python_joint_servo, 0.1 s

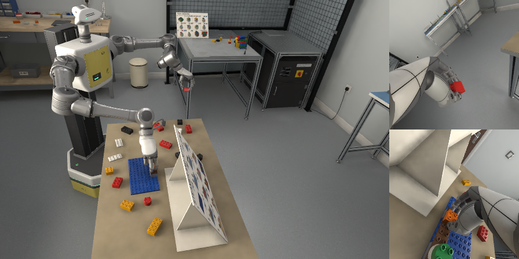R joints 74 65 -84 86 55 -76 100, 758 -460 53, 0 -1 -100, 59 -80 0, 25, tips 15 30 134, 26 71 135, 7 71 135, -11 47 60. L joints 68 67 -70 127 48 -90 99, 624 254 98, 0 0 -100, -92 -39 0, 25, tips 15 -29 134, 26 -70 135, 7 -70 135, -11 -47 60. Torso joints 605. Base. Camera 1192 -1178 884, -26 76 -59, 93 37 7
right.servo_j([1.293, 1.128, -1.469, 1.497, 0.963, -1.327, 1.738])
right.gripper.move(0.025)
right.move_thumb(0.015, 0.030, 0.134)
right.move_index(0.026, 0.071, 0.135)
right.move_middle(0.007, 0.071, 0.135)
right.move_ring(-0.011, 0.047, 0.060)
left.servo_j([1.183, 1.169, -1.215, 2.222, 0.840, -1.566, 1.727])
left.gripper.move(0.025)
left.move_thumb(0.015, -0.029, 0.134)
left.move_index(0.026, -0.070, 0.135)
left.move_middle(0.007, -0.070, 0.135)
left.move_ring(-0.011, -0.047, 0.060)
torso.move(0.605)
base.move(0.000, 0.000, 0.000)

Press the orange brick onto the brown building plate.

right.servo_j([1.285, 1.119, -1.473, 1.487, 0.962, -1.319, 1.738])
right.gripper.move(0.010)
right.move_thumb(0.018, 0.061, 0.123)
right.move_index(0.024, 0.055, 0.130)
right.move_middle(0.006, 0.056, 0.129)
right.move_ring(-0.011, 0.046, 0.060)
left.servo_j([1.185, 1.166, -1.215, 2.217, 0.841, -1.567, 1.724])
left.gripper.move(0.010)
left.move_thumb(0.009, -0.070, 0.116)
left.move_index(0.023, -0.049, 0.127)
left.move_middle(0.006, -0.052, 0.127)
left.move_ring(-0.011, -0.046, 0.060)
base.move(0.000, 0.000, 0.001)
